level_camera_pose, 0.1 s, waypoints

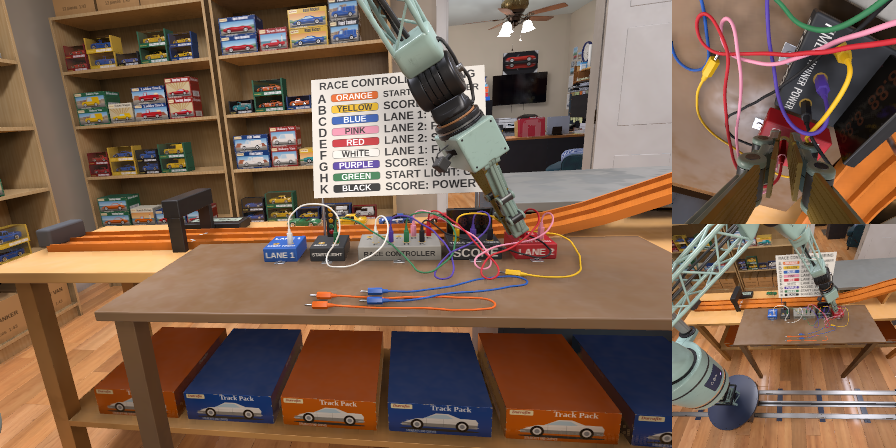R 361 233 806, 49 87 5, -11 0 99, 11. Base. Camera 303, -2 25 97, 100 7 0
R590558452549587505489500599011 B500500500

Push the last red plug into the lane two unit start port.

R590562451549587505489501599000
